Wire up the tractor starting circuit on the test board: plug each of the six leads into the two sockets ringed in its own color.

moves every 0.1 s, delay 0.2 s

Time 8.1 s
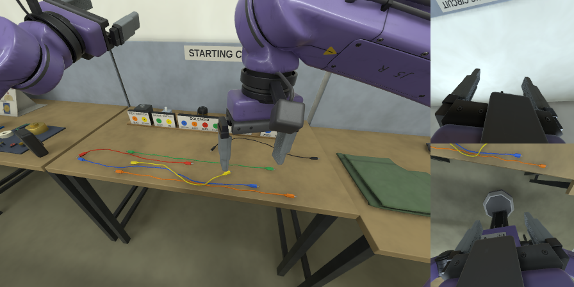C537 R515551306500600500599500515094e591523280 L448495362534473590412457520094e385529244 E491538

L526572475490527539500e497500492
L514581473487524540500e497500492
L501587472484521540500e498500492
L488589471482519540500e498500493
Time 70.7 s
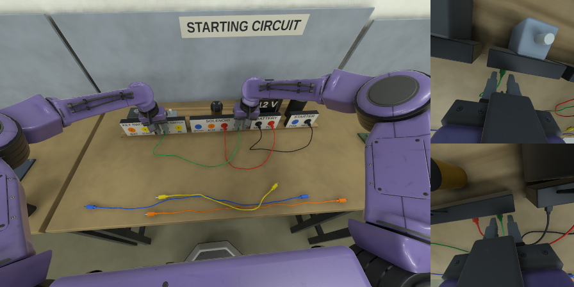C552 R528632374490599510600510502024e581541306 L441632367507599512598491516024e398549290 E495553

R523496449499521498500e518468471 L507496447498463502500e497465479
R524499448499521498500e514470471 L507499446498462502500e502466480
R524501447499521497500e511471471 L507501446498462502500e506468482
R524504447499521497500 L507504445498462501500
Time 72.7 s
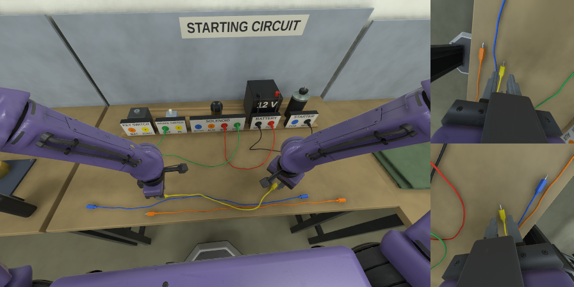C552 R555639312507600507567500426024e583512278 L450639302490599499487500599024e424512273 E495553

hold
R500505500500499500500 L490505499e502499500
R500510500 L481509499e505499500
R500514500 L473513498e507500501
R499516500500499500500 L471515498e509501503
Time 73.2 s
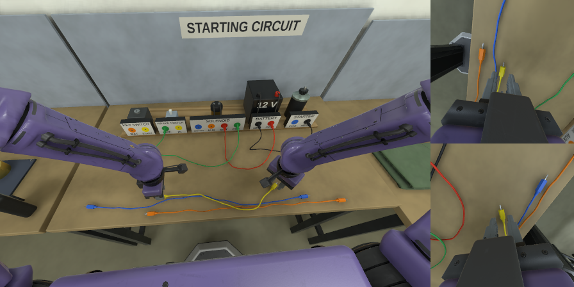C552 R555640312507600507567500426024e582512280 L448640302490599499487500599024e425512273 E495553

R499518500 L478517499e515503508
R499519500 L487519499e521506512
R500517500 L495517500e520507513
R501513500 L499513500e516506511
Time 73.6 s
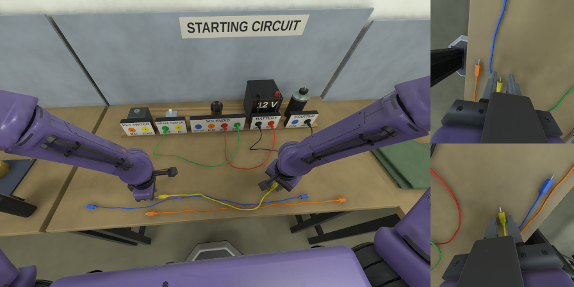C552 R555645312507600507568500427024e577514285 L441645302490600498487500599024e429513275 E495553

R501508500 L503507501e511504507
L508504501e509502504
L515502501e514502503
L522501502e520501502
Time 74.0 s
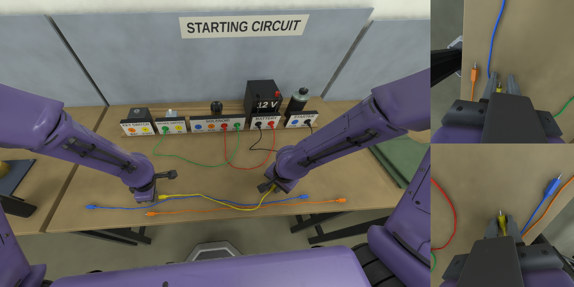C552 R555649312507600506568500427024e574516288 L441649302490599498487500599024e433515278 E495553

R500500500 L525500503
L524500503
L517500502
L509500501
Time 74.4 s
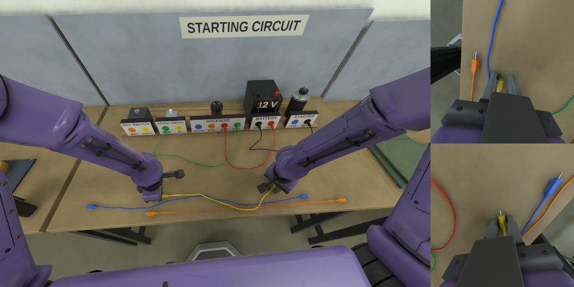C552 R555649312507600507568500427024e573516288 L447649303490599499487500599024e439515278 E495553

hold
R500500500500500500476 L501500500500500500476
R500500500
hold
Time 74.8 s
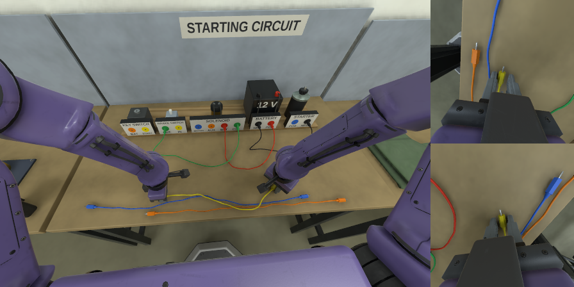C552 R555649312507600507568500427014e573516288 L450649303490599499487500599023e441516279 E495553

hold
hold
hold
R496489501501499500500 L500489503501502500500
R490478504502498501500 L499477507501504500500
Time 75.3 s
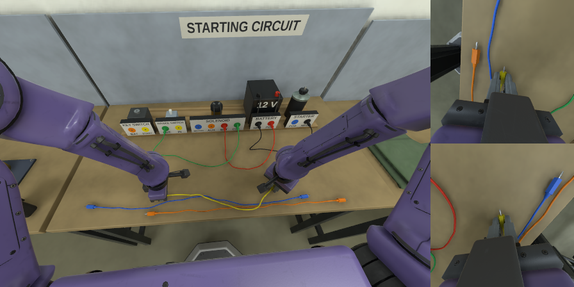C552 R555649312507600507568500427013e573516288 L450649303490599499487500599013e441516279 E495553

R477466509503494502500 L495467515501510500500
R464461515504491504500e523492478 L491464521501516500500e460488481
R447465524505487506500e514499492 L484468530501523500500e455495487
R434474533506484508500e502506508 L479474537501528500500e453502493
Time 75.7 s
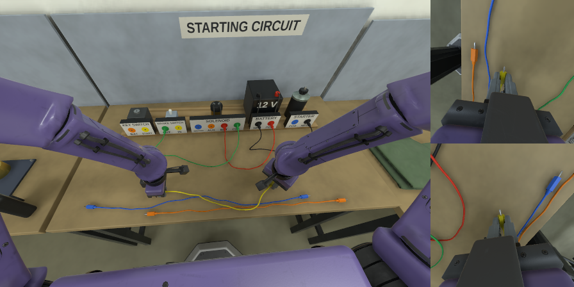C552 R549641314505599510571503430013e577513282 L449641307490599501496499600013e434512274 E495553

R424485540507483510500e488512523 L476483542502532500500e455509499
R420492542507482511500e481517531 L474490545502533500500
R418496542507482512500e478522535 L473495545502533500500
R417498541506481512500e478527537 L472497544502533500500
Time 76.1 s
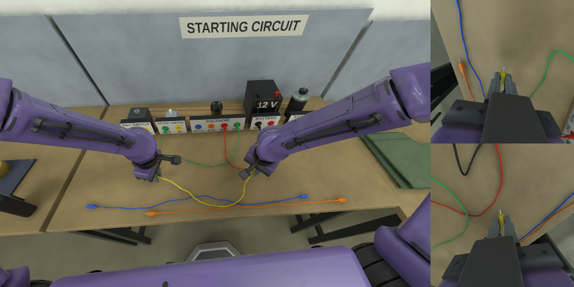C552 R528634325494599516582514444013e576515286 L442634319491599505528497596013e419513272 E495553

R417499541506481512500e478532538 L472498544502533499500
R417499541505481512500e479537538 L472499544502533499500
R417499542505482513500e480543538 L472499544502533499500
R417499541504482513500e479548537 L472499544502534499500
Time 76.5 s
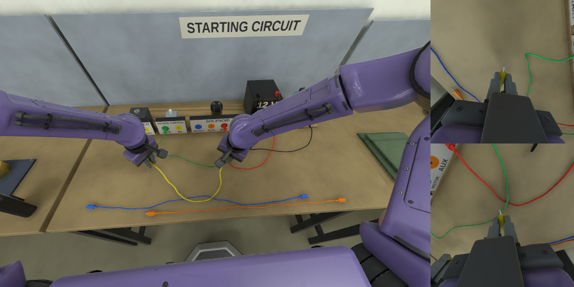C552 R502633338479596519589527463013e569524298 L434633333495599509560495580013e405521275 E495553

R418499541504482513500e477554535 L473499544502534499500
R419499541503482513500e474560532 L474500544502533499500
R425502542503482514500e473565528 L476503545502533498500
R434505543502482514500e473570523 L478505545502533498500
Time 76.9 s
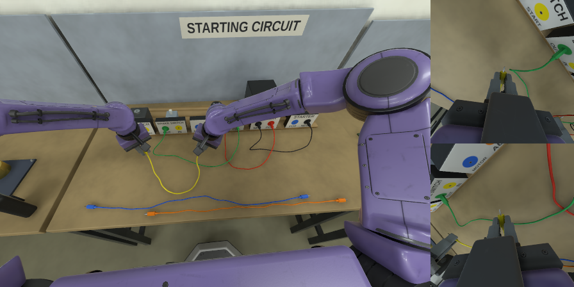C552 R476633351463591517590540482013e562540310 L426633347501599512585493553013e395532277 E495553

R449510541501483513500e474569517 L481509544501531498500
R465513538501485511500e478563510 L486511541501528498500
R480514531501489509500 L491512534501522499500
R490513524501492507500 L496510525501516499500
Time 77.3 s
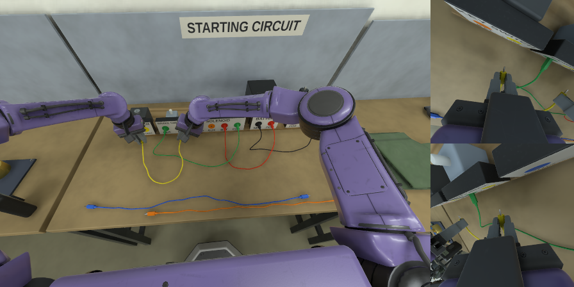C552 R458634364449585509586551499013e554561316 L419635361507599511597491521013e392544282 E495553

R496509514 L499506515
R499505507 L500503507
R500502502500499501500
R500501500
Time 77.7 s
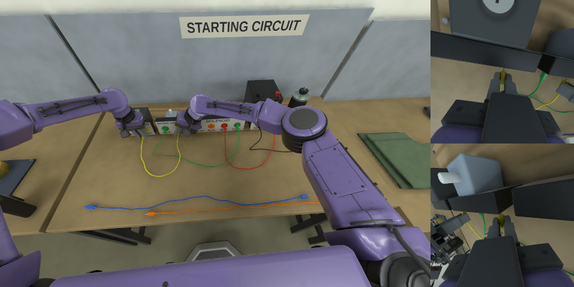C552 R455637370443582506582557505013e550570316 L418638367509599511599490508013e393550286 E495553

hold
hold
R500499502 L500499502
R499498504 L499499505
R499498507 L499499507
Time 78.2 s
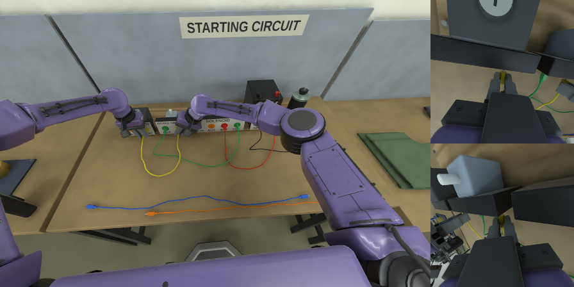C552 R455638370443582505582557506013e550571316 L418638367510599511599490507013e393550287 E495553

R499499509 L499500509501500500500
R499500510501501500500 L499500510
R499501510 L500499511
R499500510 L500499511502500501500
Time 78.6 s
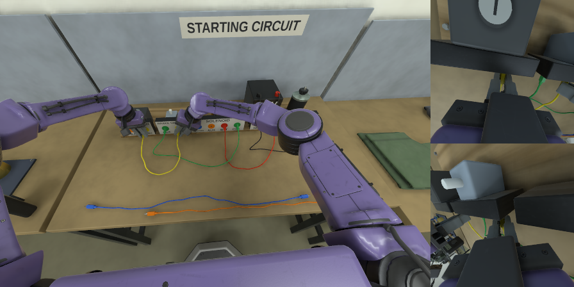C552 R455637372443582505582557506013e548572316 L418638370509599511599490507013e395551288 E495553

R499500512 L499500513
R499500514501501500500 L499500515
R499500514 L499500514502500500500
R499500514 L499500514
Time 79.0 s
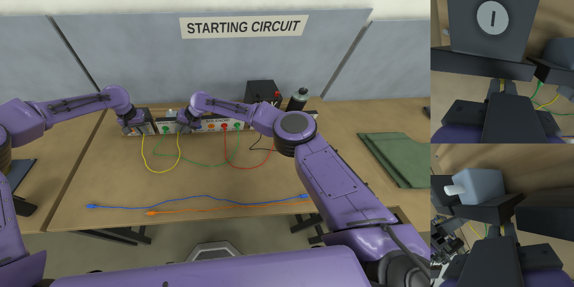C552 R455637375443582506582556505013e545574316 L417638373509599511599490507013e396553291 E495553

R499500513502501501500 L498500512
R499500508 L499500507501500500500
R500500503501500501500 L500499501500500500500
R500500501500500501500 L500499500
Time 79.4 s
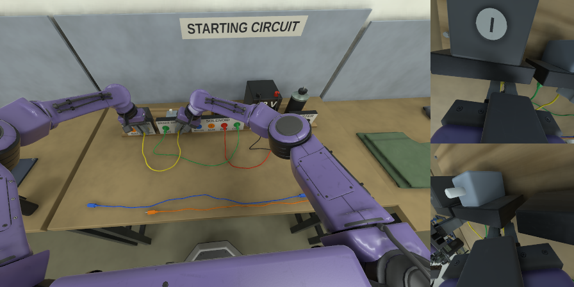C552 R455637376444583505583556505013e544574317 L417638374509599511599490507013e397553293 E495553

L500499500
R500500502
hold
hold
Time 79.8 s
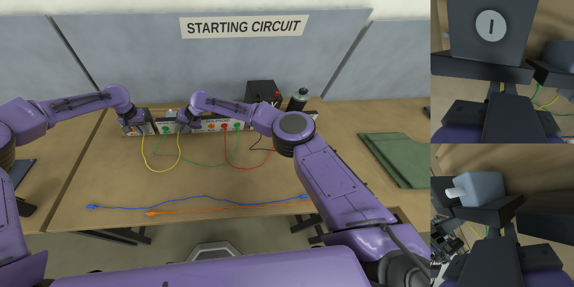C552 R455637375443582505582556506013e546573316 L417638373509599511599490507013e397552290 E495553

R500500505 L500500504
R500500507501501500500 L500500506502500500500
R499500510502501500500 L500501509
R499500513 L499501511503499500500
R498500515503502501500 L499501514
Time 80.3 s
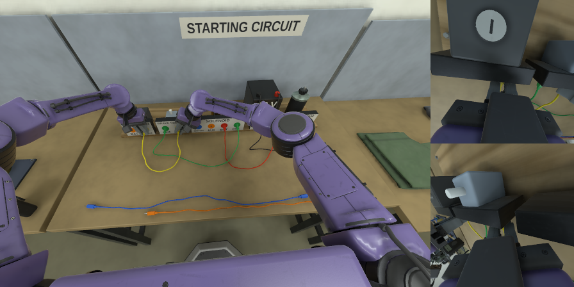C552 R455637376444582505583556506013e545574316 L417638374509599511599490506013e397553292 E495553

R498501517 L499501516503499500500
R498501517
hold
R499500514 L499502514
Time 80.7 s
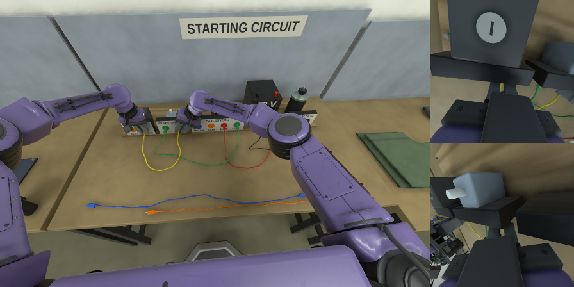C552 R455638378444582506583556506013e542575317 L417638375509599511599491507013e398554294 E495553

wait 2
R499500511 L499501511503500499500
R500500507501501501500 L500501507502500499500
R500500503500500501500 L500500503501500499500
R500500500499499501500 L500500500500500500500
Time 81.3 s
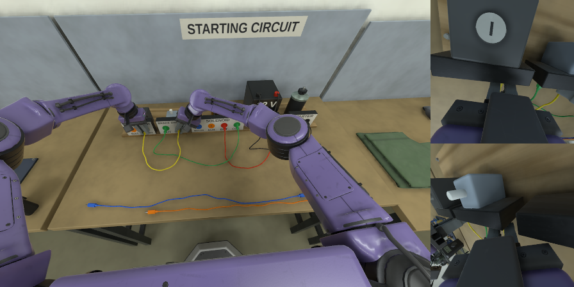C552 R455638378444582507583556506013e543575317 L417638375509599512599490507013e398554294 E495553

R500500500 L500500499
L500500500500500500500
hold
hold
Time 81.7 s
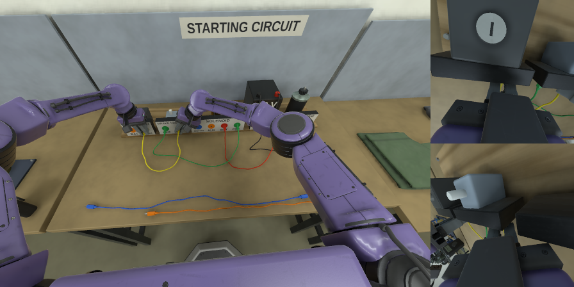C552 R455637375443582506582557506013e545573316 L417638373509599511599490507013e397552290 E495553

hold
R501500500500500500511 L501500500500500500511
hold
hold
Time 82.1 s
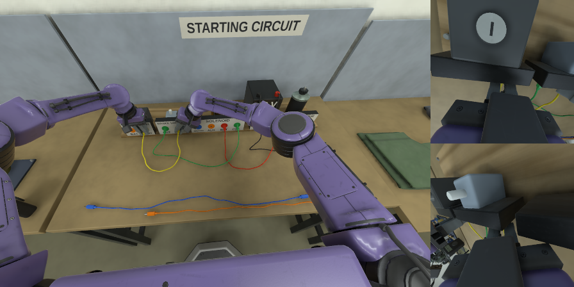C552 R455637375443582506582557506020e545573315 L417638373509599511599490507025e397552290 E495553

hold
R504496498500501499500 L498495496e495499496
R512489495500502499500 L496486490500498500500e490492490
R525483489500505498500e536474504 L493480482500495500500
R541480482500510496500e552460501 L490479474500490501500
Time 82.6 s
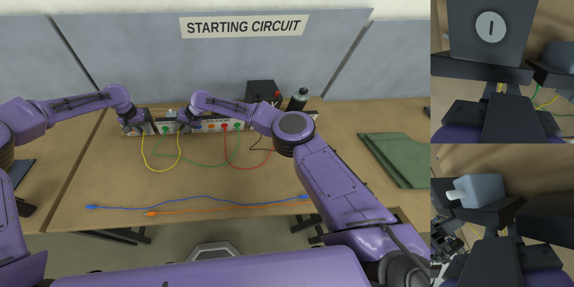C552 R456637375443582506582556505024e547572316 L417637372509599511599490507024e396551289 E495553

R557482474500516493500e558448496 L486482467499484501500
R569487468499522491500 L484487463499479501500
R577492464498525490500 L482491462499476501500
R581495462497527490500 L482495462499474501500
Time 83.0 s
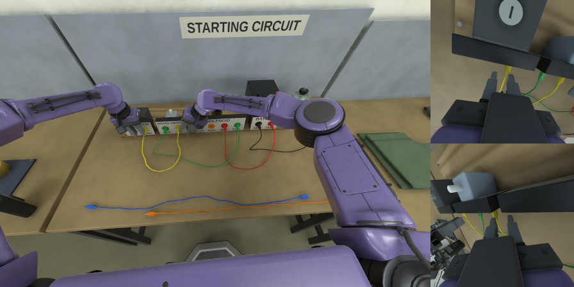C552 R468631370449585513585552496024e564557315 L414631364507599512598491518024e390544281 E495553

R584496462496528490500e536435464 L481497461499473502500
R585496461495528489500e530441461 L481498461498473502500
R585496461494528489500e526448459 L482498461498473502500e490484472
R584497460494528489500e523454457 L482498461498474501500
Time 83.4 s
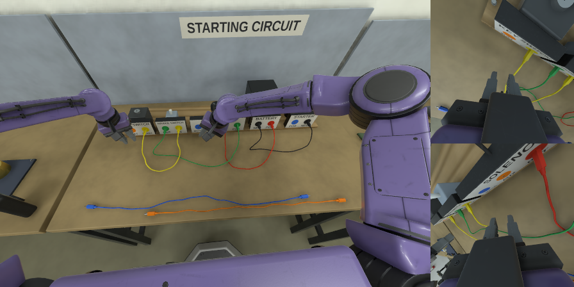C552 R493629359463590524585543470024e576536305 L408629353502599513589492545024e386537272 E495553

R584498460493528490500 L481499461498474501500
R584500460493528490500 L481500461498474501500
R584501459492528491500e521472457 L481500461498473502500
R584502459491528491500e522477458 L482501461498473502500
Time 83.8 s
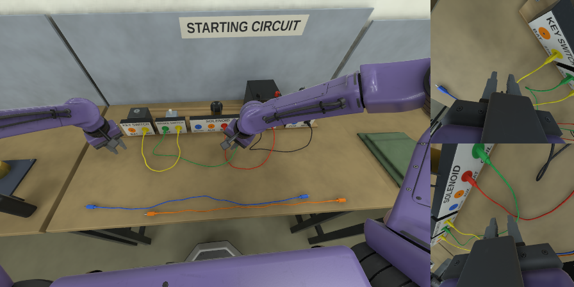C552 R519628346480594526576532444024e584522291 L402629340497599511573494569024e383533263 E495553

R584503458491528492500e524483458 L482501460498473501500
R584503458490528492500e524487458 L482501460498474501500
R580503459490528493500e522490459 L482502460498474501500
R576503460489528493500e518492463 L482502460498473501500
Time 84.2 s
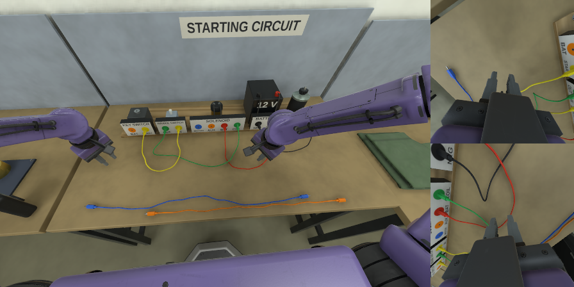C552 R545629333495598522558520421024e592516278 L396629328493599508550496587024e383528254 E495553

R567503464489527494500 L482502460498474501500
R558503468489525495500e490485479 L482502461498476500500
R546501475491521496500e474480488 L484502464498480500500e516480486
R535500482494516497500e468480495 L486502471498485500500e523477495
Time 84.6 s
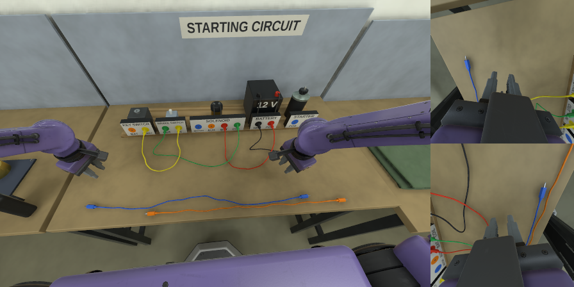C552 R568630321506599510533508406024e596514267 L391630316491599504523498597024e385523247 E495553

R523499489496511498500e474486498 L489501480499490500500e524479502
Re485493500 L494501489
R507500498499503499500 L498500495
R503500500
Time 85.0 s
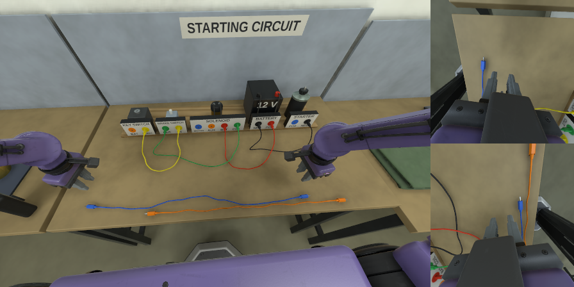C552 R579630316509600502516501401024e589509266 L387630307490600501507499600024e391517246 E495553

hold
hold
hold
B496500500
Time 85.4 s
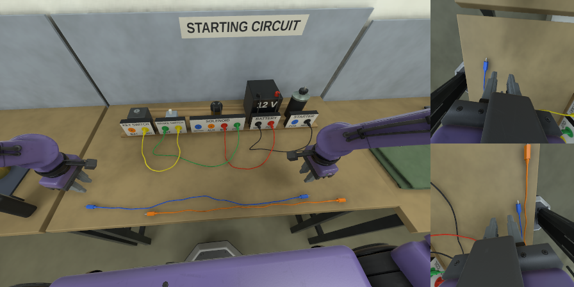C552 R580630315510600502515500401024e587508266 L386630306490600501506500600024e392516246 E495553

B484500500
B471500500
B466500500
B474500501
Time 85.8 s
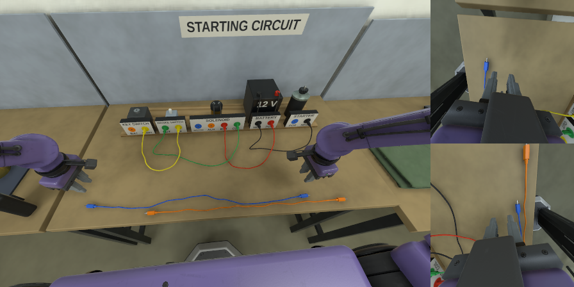C552 R580631314510599501515499401024e588508262 L386631305490600500506500600024e392516242 E495553

hold
hold
hold
hold
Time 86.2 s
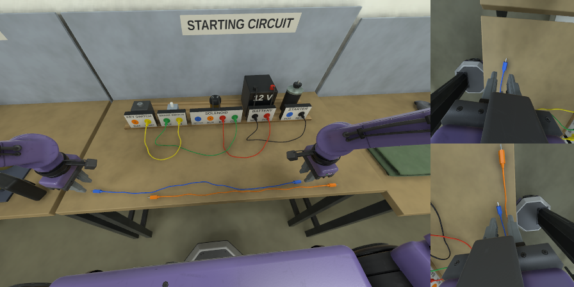C552 R580630316510599503515501401024e587509269 L386630307490599502506499600024e391516249 E495553

hold
hold
hold
hold
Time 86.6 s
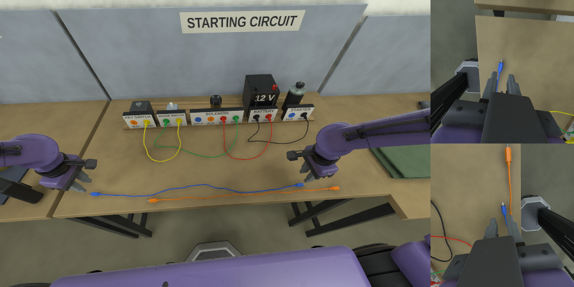C552 R580630316510599502515500401024e587508267 L386630306490600501506499600024e392516247 E495553

hold
hold
hold
R519502502 L500502497
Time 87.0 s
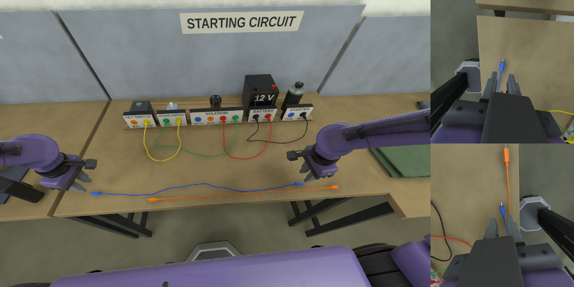C552 R580630315510599501515500401024e587508265 L386630305490600501506500600024e392516245 E495553

R535507506 L500507498e505498508
R536517507 L501517499e508499518
R524527504 L501526500e506503526
R511534501 L501533500e502508529
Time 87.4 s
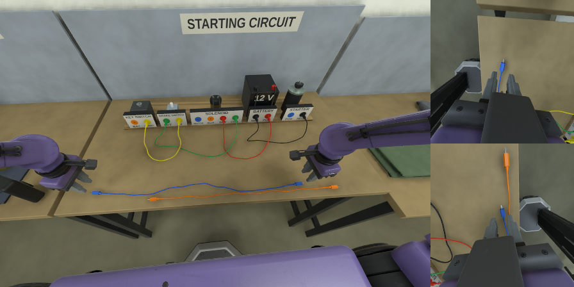C552 R586631317510600502515500401024e592510267 L386632306490600501506500600024e393516248 E495553

R502535500 L499536500e499512529
R499531500 L499534499e498513526
R499526500 L499528499e498512522
R500520500 L500520499e499509517
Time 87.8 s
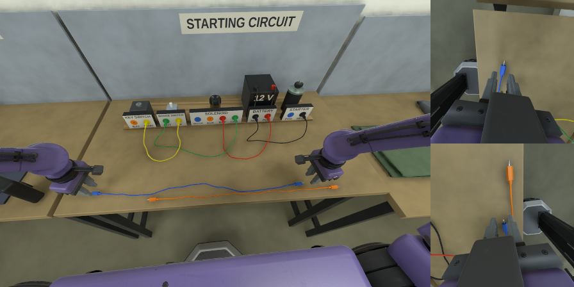C552 R590641317510600501515500401024e591515276 L386641305490600501506500600024e393519257 E495553

R500515499 L501513500e500507512
R497509499 L501508500e500504507
R492504498 L500504500e500502503
R484501498 Le500501501
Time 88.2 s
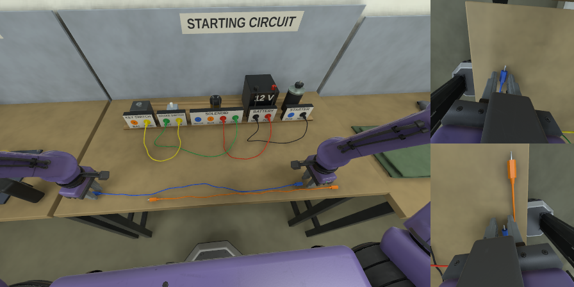C552 R589648317510600501515500401024e589517281 L386648305490600501506500600024e393522261 E495553

R478500497
R476500496
R477500496
R484500497
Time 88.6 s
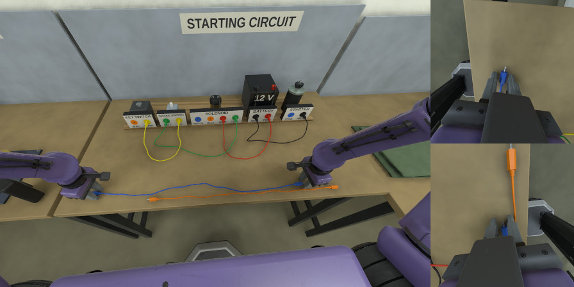C552 R585649316510599502515500401024e584516284 L386649305490600501506500600024e393522262 E495553

hold
hold
R499500500500500500476 L500499500500500500476
hold
